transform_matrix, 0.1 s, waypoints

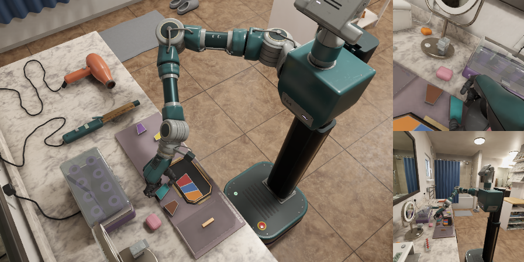R 569 -75 34, 0 27 -96, 100 6 1, 35, tips 15 13 111, 15 81 112, 6 44 74, -10 40 66, -22 39 59. Base. Camera 743 355 1047, -33 -46 -82, -82 57 1
matrix: -0.057 0.998 -0.003 0.569 0.962 0.056 0.269 -0.075 0.269 0.012 -0.963 0.034; gripper: 0.035; thumb: 0.015 0.013 0.111; index: 0.015 0.081 0.112; middle: 0.006 0.044 0.074; ring: -0.010 0.040 0.066; little: -0.022 0.039 0.059
base: 0.000 0.000 0.000

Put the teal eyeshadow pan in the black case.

matrix: -0.055 0.998 0.000 0.569 0.962 0.053 0.269 -0.075 0.268 0.015 -0.963 0.019; thumb: 0.016 0.013 0.111; ring: -0.010 0.040 0.065; little: -0.021 0.039 0.059
base: 0.000 -0.001 0.000
